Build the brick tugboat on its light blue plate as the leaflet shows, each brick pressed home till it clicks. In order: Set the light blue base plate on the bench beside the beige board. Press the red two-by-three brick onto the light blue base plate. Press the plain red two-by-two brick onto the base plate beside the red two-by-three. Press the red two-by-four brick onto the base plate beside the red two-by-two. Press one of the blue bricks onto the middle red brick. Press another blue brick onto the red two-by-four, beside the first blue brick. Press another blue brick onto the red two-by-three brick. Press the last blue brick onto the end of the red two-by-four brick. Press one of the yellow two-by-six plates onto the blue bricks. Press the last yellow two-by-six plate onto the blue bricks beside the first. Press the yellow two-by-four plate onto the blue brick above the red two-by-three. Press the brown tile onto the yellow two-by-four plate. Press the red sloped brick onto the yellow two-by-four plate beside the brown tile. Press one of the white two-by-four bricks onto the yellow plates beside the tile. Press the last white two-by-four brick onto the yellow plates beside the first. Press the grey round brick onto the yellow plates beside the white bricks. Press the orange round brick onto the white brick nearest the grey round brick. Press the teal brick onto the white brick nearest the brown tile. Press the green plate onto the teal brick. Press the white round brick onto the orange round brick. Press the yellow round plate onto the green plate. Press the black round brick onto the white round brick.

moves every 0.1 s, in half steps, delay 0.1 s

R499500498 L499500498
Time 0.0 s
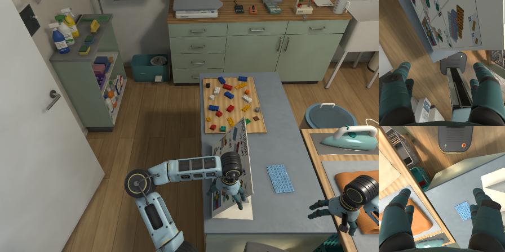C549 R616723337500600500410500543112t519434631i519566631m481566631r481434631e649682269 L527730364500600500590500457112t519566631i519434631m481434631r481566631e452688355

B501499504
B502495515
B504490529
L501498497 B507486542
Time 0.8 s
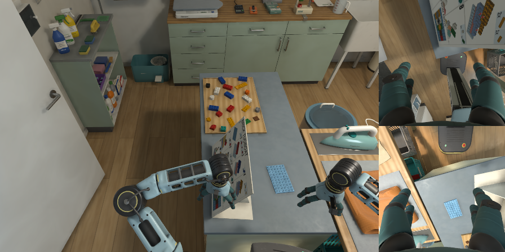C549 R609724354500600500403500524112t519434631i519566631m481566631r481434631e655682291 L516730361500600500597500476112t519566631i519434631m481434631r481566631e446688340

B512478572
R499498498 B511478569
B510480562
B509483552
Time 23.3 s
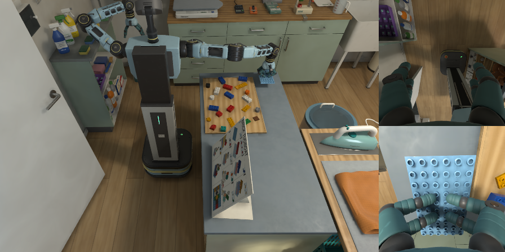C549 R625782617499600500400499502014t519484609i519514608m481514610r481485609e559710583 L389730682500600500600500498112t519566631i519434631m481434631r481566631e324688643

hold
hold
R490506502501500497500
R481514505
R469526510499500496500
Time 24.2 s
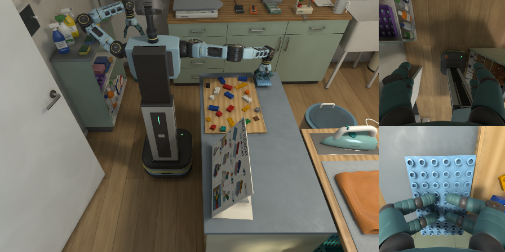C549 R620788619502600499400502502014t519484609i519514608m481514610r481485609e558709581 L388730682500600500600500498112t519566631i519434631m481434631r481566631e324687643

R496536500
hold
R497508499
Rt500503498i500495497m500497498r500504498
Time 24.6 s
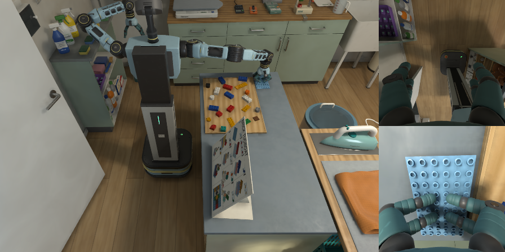C549 R620795619502600500400502502014t519484609i519514608m481514609r481485609e558711582 L389730682500600500600500498112t519566631i519434631m481434631r481566631e324687643

Rt500504498m500496498
Rt500503498m500497498
hold
Ri500496497r500503498
Rt500501499i500499499m500499499r500501499
Rt500499500i500501500m500501500r500499500
Rt500498500i500502500m500502500r500498500
R497498499
R494480500501500502500
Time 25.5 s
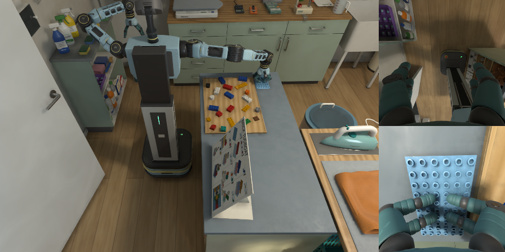C549 R620795619502600500400502502016t519483609i519515608m481515609r481484609e558711582 L389730682500600500600500498112t519566631i519434631m481434631r481566631e324687643

R485460506500500504500
R461440521m500502500r500499500
R432430541i500501501e482478464
R402426562r500499500e479472461
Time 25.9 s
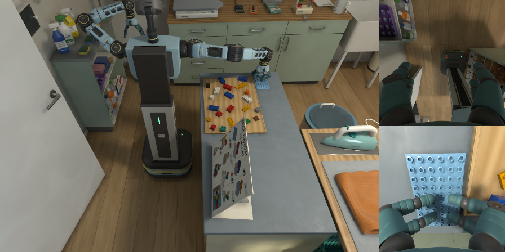C549 R615787623500600499400500502018t519482609i519516608m481517609r481483609e557708579 L389730682500600500600500498112t519566631i519434631m481434631r481566631e324687643

R381426574
R369428583
R362430586
R360432587
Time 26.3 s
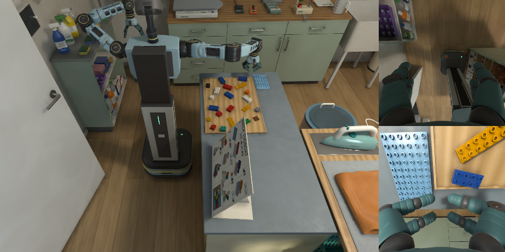C549 R598777634501600499400501502019t519482609i519517609m481517609r481483609e554705575 L388730682500600500600500498112t519566631i519434631m481434631r481566631e324687643

R357432585
R356432584
R354432582
R353432580e524512544
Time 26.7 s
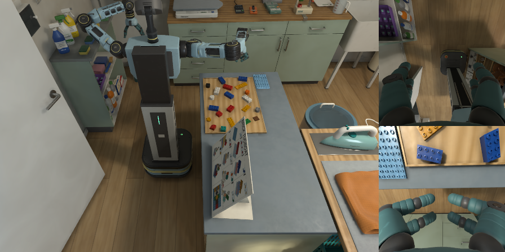C549 R576766648501600499400501502019t519482609i519517609m481517609r481483609e554702575 L389730682500600500600500498112t519566631i519434631m481434631r481566631e324687643

R352432579e529520559
R354432576e534528577
R352432572
R350432571
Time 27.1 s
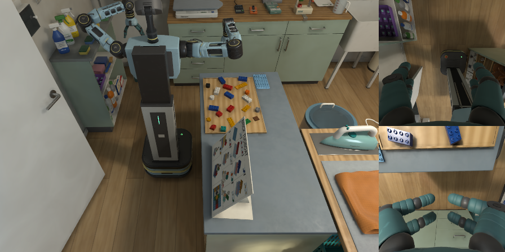C549 R553755661501600499400501502019t519482609i519517609m481517609r481483609e558704584 L388730682500600500600500498112t519566631i519434631m481434631r481566631e324687643

R349432569
R346432566
R347432564
R347432564e471538691 Le500500500
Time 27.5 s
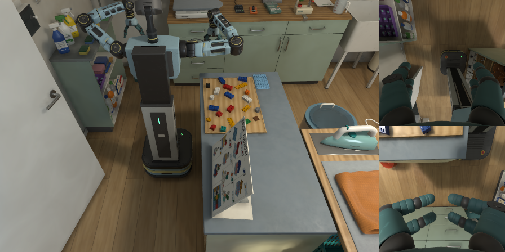C549 R527743674501600499400501502019t519482609i519517609m481517609r481483609e563714613 L388730682500600500600500498112t519566631i519434631m481434631r481566631e324687643

R344432563e450500680 Le500500500
R343430561503500501500e431460666
R344430558502500499500e422440646
R355434552e416426621
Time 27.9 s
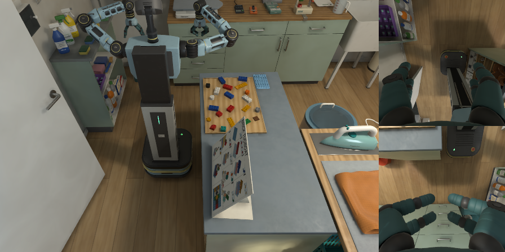C549 R502733685500600499400500502019t519482609i519517609m481517609r481483609e554712641 L388730682500600500600500498112t519566631i519434631m481434631r481566631e324687643

R370442546e418418592
R396454536e431424561
R424466525e446438538
R456478515e467460519
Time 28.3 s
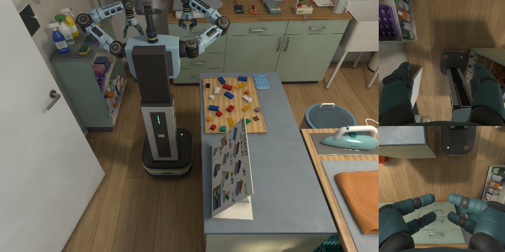C549 R486725692500600499400501502019t519482609i519517609m481517609r481483609e545702652 L388730682500600500600500498112t519566631i519434631m481434631r481566631e324687643

R479488506
hold
hold
hold
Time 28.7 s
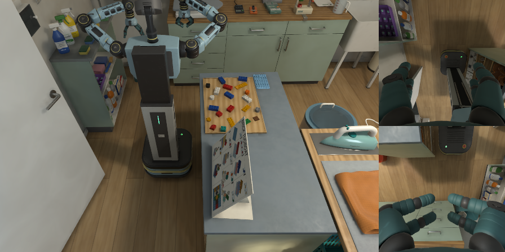C549 R482723693500600500400500502019t519482609i519517609m481517609r481483609e541697654 L388730682500600500600500498112t519566631i519434631m481434631r481566631e324687643

hold
B500500499
B500501496
B500502492
B501502487
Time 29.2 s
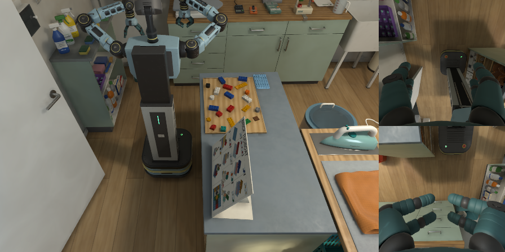C549 R482723693500600500400500503019t519482609i519517609m481517609r481483609e541697654 L389730683500600500600500497112t519566631i519434631m481434631r481566631e324687644

B501503483
B501504479
B501504474
B501505470
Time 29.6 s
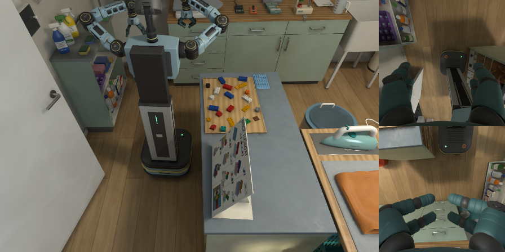C549 R487723690500600500400500510019t519482609i519517609m481517609r481483609e543697646 L393730686500600500600500490112t519566631i519434631m481434631r481566631e326687652

B501506466
B501507462
B502507458
B502508454
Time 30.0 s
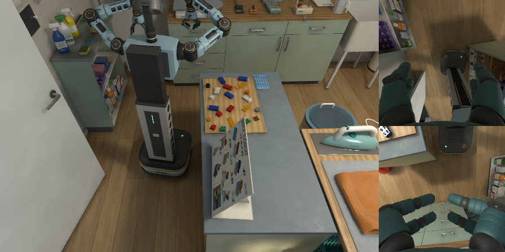C549 R495723685500600500402500519019t519482609i519517609m481517609r481483609e545697638 L401730690500600500598500481112t519566631i519434631m481434631r481566631e329687661

B502509451
B502509447
B502509443
B503510440
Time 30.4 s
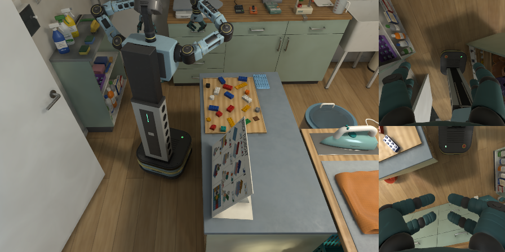C549 R506723674500600500407500537019t519482609i519517609m481517609r481483609e548697617 L415730696500600500593500463112t519566631i519434631m481434631r481566631e341687682

B503511438
B503512435
B503512432
B503512429
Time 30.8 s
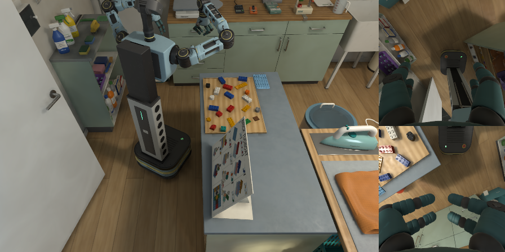C549 R516723660500600500416500554019t519482609i519517609m481517609r481483609e546697595 L431730700500600500584500446112t519566631i519434631m481434631r481566631e356687700

B503513426
B503513424
B504513423
B504514421
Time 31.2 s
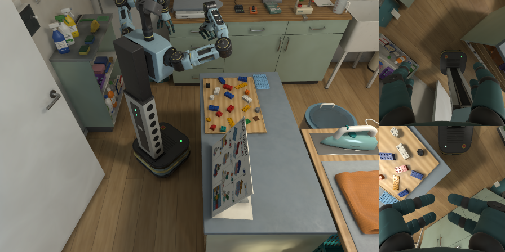C549 R525723641500600500431500572019t519482609i519517609m481517609r481483609e538697571 L451730699500600500569500428112t519566631i519434631m481434631r481566631e378687718

B504514419
B504514418
B504514417
B503515415
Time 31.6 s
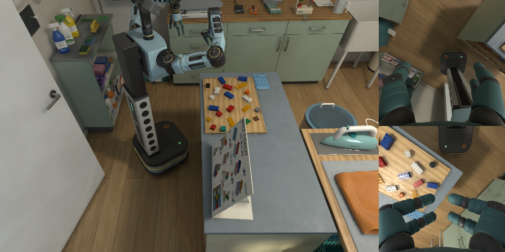C549 R528723622500600500448500586019t519482609i519517609m481517609r481483609e528697554 L469730695500600500552500414112t519566631i519434631m481434631r481566631e398687728

B503515415
B504515414
B505514414
B504514414
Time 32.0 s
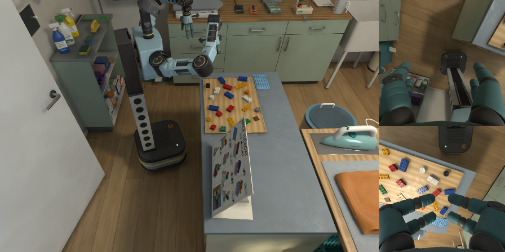C549 R526723596500600500476500597019t519482609i519517609m481517609r481483609e503697529 L491730683500600500524500403112t519566631i519434631m481434631r481566631e436687735

B504515415
B504515415
B504515415
B504514416
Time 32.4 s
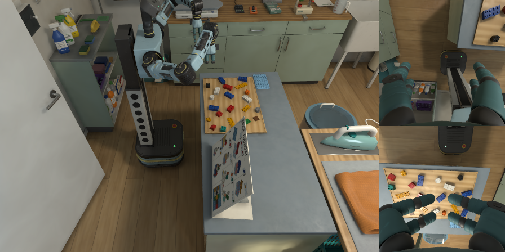C549 R518723574500600500502500600019t519482609i519517609m481517609r481483609e478697515 L507730668500600500498500400112t519566631i519434631m481434631r481566631e468687732

B504514418
B503514419
B503514420
B504514422
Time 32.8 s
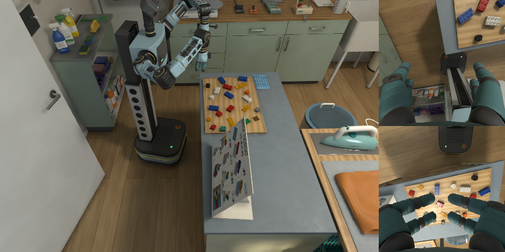C549 R505723556500600500527500596019t519482609i519517609m481517609r481483609e452697509 L518730649500600500473500404112t519566631i519434631m481434631r481566631e496687722

B504513424
B503512426
B503512428
B503512431
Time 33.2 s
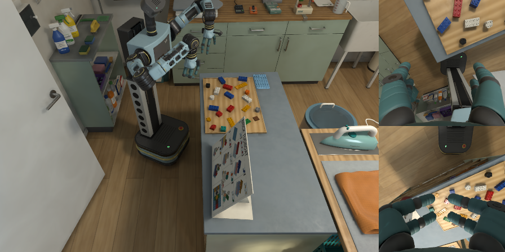C549 R490723543500600500548500588019t519482609i519517609m481517609r481483609e427697509 L523730631500600500452500412112t519566631i519434631m481434631r481566631e519687706

B503512434
B503511437
B503511439
B502510443
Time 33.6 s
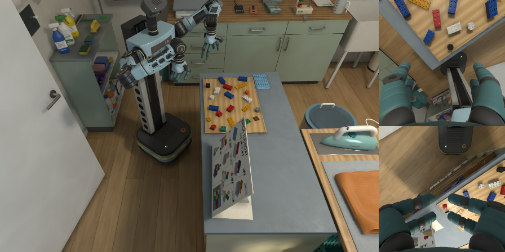C549 R474723535500600500565500576019t519482609i519517609m481517609r481483609e407697514 L525730614500600500435500424112t519566631i519434631m481434631r481566631e535687689

B502509446
B502509450
B502508453
B502507457
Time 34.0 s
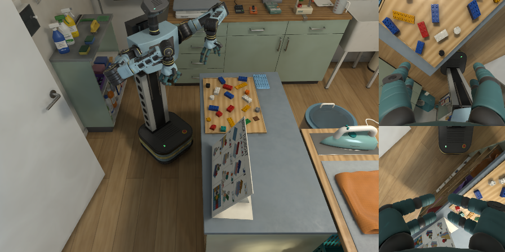C549 R461723530500600500576500565019t519482609i519517609m481517609r481483609e391697520 L523730601500600500424500435112t519566631i519434631m481434631r481566631e545687673

B502507461
B501506465
B501505469
B501505473
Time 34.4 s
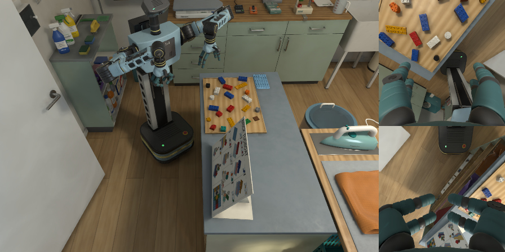C549 R452723528500600500582500557019t519482609i519517609m481517609r481483609e381697526 L521730592500600500418500443112t519566631i519434631m481434631r481566631e551687661

B501504477
B501503482
B500503486
B500502490
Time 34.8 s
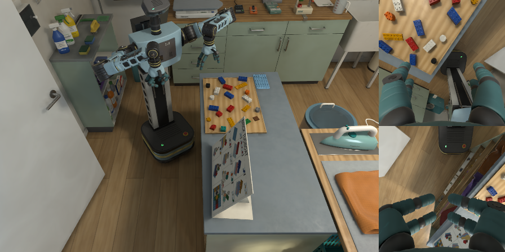C549 R446723528500600500586500552019t519482609i519517609m481517609r481483609e376697530 L520730587500600500414500448112t519566631i519434631m481434631r481566631e553687655

B500501495
hold
hold
L505510490501486502500t500495500i500505500m500505500r500495500
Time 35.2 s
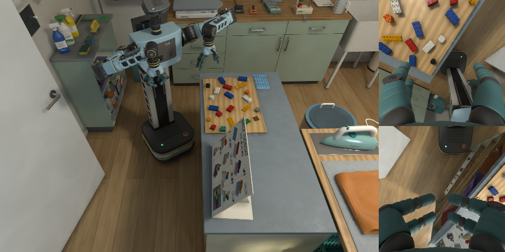C549 R446723528500600500586500551019t519482609i519517609m481517609r481483609e375697530 L519730586500600500414500449112t519566631i519434631m481434631r481566631e554687654

L513524473503468501500t500488500i500512500m500512500r500488500
L525546448506440504500t500488500i500512500m500512500r500488500
L536564426507416506500t500489500i500511500m500511500r500489500
L549580406505394509500t500489500i500511500m500511500r500489500e496508433
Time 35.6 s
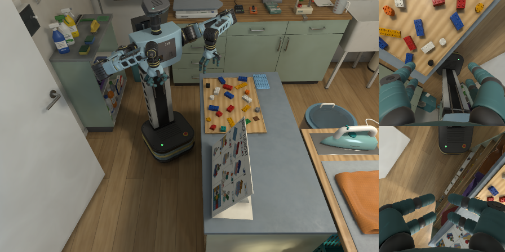C549 R446723528500600500586500551019t519482609i519517609m481517609r481483609e375697530 L523736579497600503431500428091t519553631i519446631m481446631r481554631e554688648

L557592392504380511500t500489500i500511500m500511500r500489500e493514426
L567598384502370512500t500489500i500511500m500511500r500489500e492524419
L572602382501366513500t500489500i500511500m500511500r500489500e490530418
L577602382498364511500t500489500i500511500m500511500r500489500
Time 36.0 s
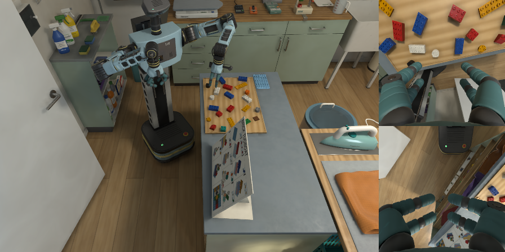C549 R446723528500600500586500551019t519482609i519517609m481517609r481483609e375697530 L531749563489599503483501401069t519542631i519456631m481456631r481544631e553690639

L579602383495366510500t500489500i500511500m500511500r500489500
L577598393493376509500t500495500i500510500m500510500r500489500
L570592409490392508500t500495500i500505500m500505500r500495500
L550576436491420504500t500499499i500501499m500501499r500499499
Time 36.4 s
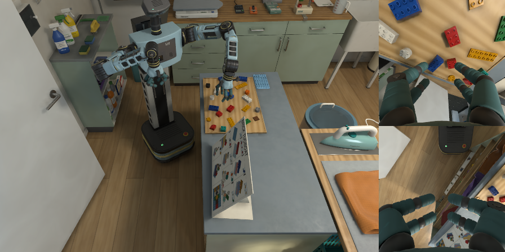C549 R446723528500600500586500551019t519482609i519517609m481517609r481483609e375697530 L544767543484598491558502418046t519531631i519469632m481469632r481531632e550698624

L532560460492448501500t500492498i500509498m500509498r500491498
L516538481t500499500i500501500m500501500r500499500
Lt500495500i500509499m500509499r500491499
Lt500503501i500499501m500499501r500502501
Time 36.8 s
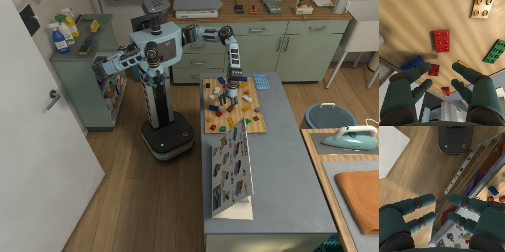C549 R446723528500600500586500551019t519482609i519517609m481517609r481483609e375697530 L548774538486598485574501433038t519527631i519473631m481473631r481527631e549702620

hold
Lt500503500
Li500498500m500498500r500502500
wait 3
L497496503
hold
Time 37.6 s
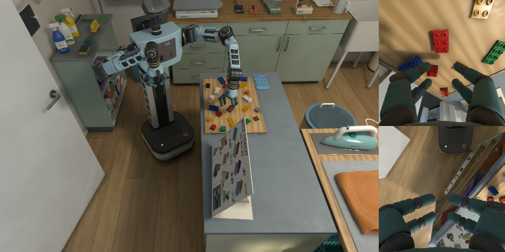C549 R446723528500600500586500551019t519482609i519517609m481517609r481483609e375697530 L548775537486598484575500433041t519529631i519472631m481472631r481529631e549702620

hold
hold
L505506509500496500500
L511514517
L519524527500492500500
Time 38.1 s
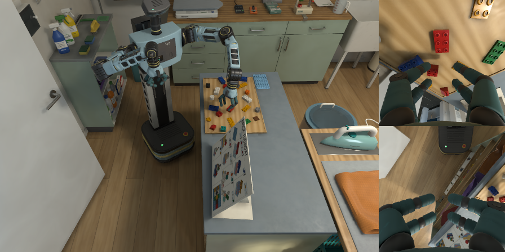C549 R446723528500600500586500551019t519482609i519517609m481517609r481483609e375697530 L548775538486598484575500434041t519529631i519472631m481472631r481529631e550703621

L523532532500492500500
L522540530500492500500
L518544523
L510540513
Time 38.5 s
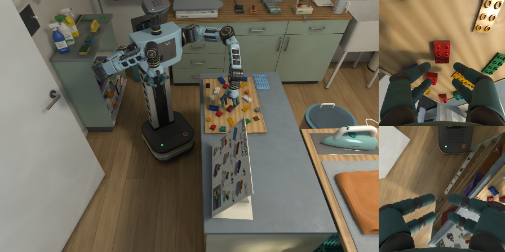C549 R446723528500600500586500551019t519482609i519517609m481517609r481483609e375697530 L552780542487598484578500437041t519529631i519472631m481472631r481529631e552704624

L503532507500498500500
L500522504
hold
hold
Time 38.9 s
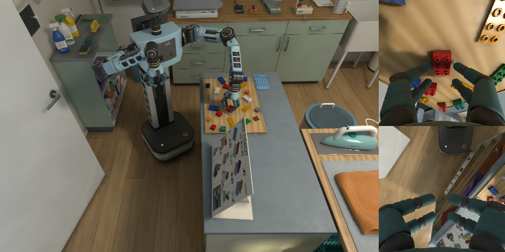C549 R446723528500600500586500551019t519482609i519517609m481517609r481483609e375697530 L553786543487598484578500438041t519529631i519472631m481472631r481529631e552707624

hold
hold
Lt500489500i500511500m500511500r500488500
Lt500494499i500510498m500510498r500490498
Lt500497500i500504500m500504500r500496500
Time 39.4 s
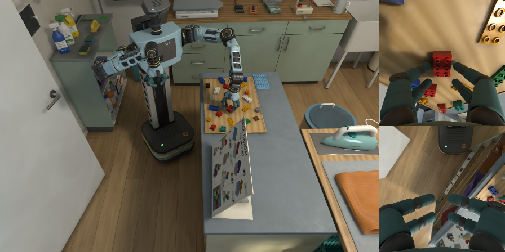C549 R446723528500600500586500551019t519482609i519517609m481517609r481483609e375697530 L553786543487598484579500438038t519527631i519473631m481473631r481527631e552707624

Lm500505500r500495500
Lt500490498i500513497m500512497r500488497
Lt500481494i500528489m500526489r500474489
Lt500474489i500537480m500533481r500467481
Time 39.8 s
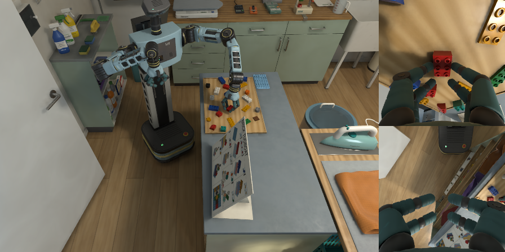C549 R446723528500600500586500551019t519482609i519517609m481517609r481483609e375697530 L553786543487598484579500438027t519522631i519479631m481485630r481515630e552707624

Lm500525485r500475485
L499488503t500474489i500538479r500479487
L499468503t500475489
L511450517500496500500
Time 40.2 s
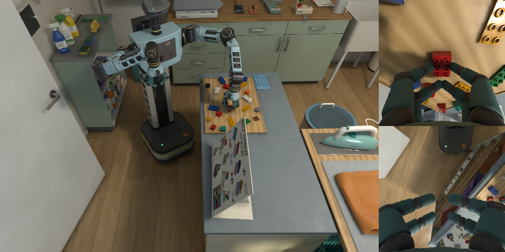C549 R446723528500600500586500551019t519482609i519517609m481517609r481483609e375697530 L553786543487598484579500438025t519520630i519479631m481495626r481505626e552707625

L532436543500490500500
L557442576500484500500
L582460606500476500500
L597480628503472501500e530514617
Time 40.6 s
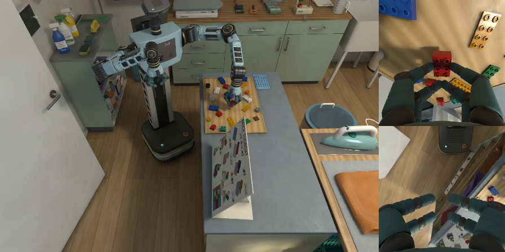C549 R446723528500600500586500551019t519482609i519517609m481517609r481483609e375697530 L559776550488598482582499443025t519520630i519479631m481495626r481505626e556702636

L605494637503470501500e524530628
L609498642503468501500t500476490i500537480m500520488r500481488
L609500644502468499500
L609498644502468499500
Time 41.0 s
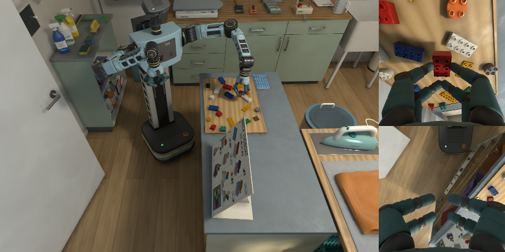C549 R446723528500600500586500551019t519482609i519517609m481517609r481483609e375697530 L576775571491598481590500457025t519520630i519479631m481495626r481505626e559707657

L608500645502468499500
L608500645502468499500
L609500644502466499500
L609500644502466499500i500536480m500519488
